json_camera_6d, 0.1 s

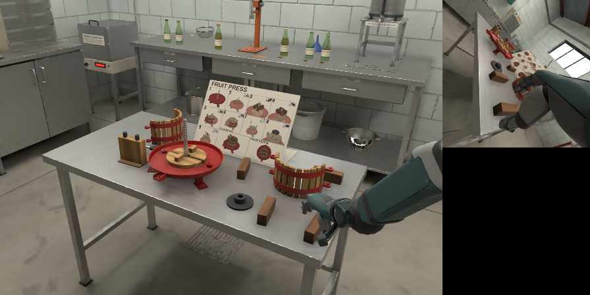R 246 199 961, 4 67 75, -34 -69 64, 74, tips 15 4 124, 21 93 125, 4 94 125. Base. Camera 716, 1 -90 -44
{"arm": {"position": [0.246, 0.199, 0.961], "rotation": [-0.939, 0.280, -0.198, -0.341, -0.692, 0.637], "gripper": 0.074, "thumb": [0.015, 0.004, 0.124], "index": [0.021, 0.093, 0.125], "middle": [0.004, 0.094, 0.125]}, "base": [0.000, 0.000, 0.000]}

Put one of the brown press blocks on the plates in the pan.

{"arm": {"position": [0.250, 0.201, 0.985], "rotation": [-0.838, 0.506, -0.203, -0.518, -0.620, 0.590], "gripper": 0.053, "thumb": [0.015, 0.015, 0.124], "index": [0.021, 0.081, 0.125], "middle": [0.004, 0.082, 0.125]}, "base": [0.000, 0.000, 0.000]}
